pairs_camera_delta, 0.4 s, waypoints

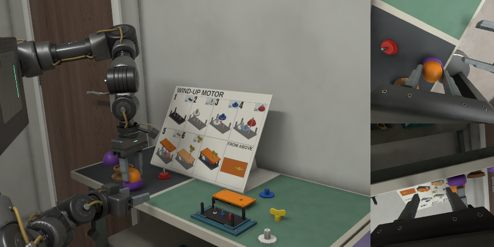R -138 197 1099, 58 -5 81, -81 -9 58, 66. L -160 153 1203, 6 97 23, -57 22 -79, 48. Camera 1271, -6 -97 -23

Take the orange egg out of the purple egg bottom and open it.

R: position x=+0 y=+0 z=+0 rotation rx=+0.1 ry=+0.0 rz=-0.1 | L: position x=+2 y=-37 z=-12 rotation rx=+0.0 ry=+0.0 rz=+0.0 grip=-8
